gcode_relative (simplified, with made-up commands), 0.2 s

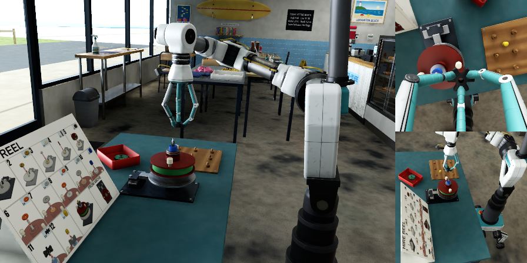R 488 -20 221, 0 -1 -100, -56 -83 1, 20, tips 0 -17 198, 15 8 199, -13 8 198. Base. Camera 105 1030 540, 28 -92 -29, -95 -30 5

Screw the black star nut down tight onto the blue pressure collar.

G91 G1 X-2.4 Y34.9 Z-3.1 A0.2 B-0.1 C-1.9 S4.6
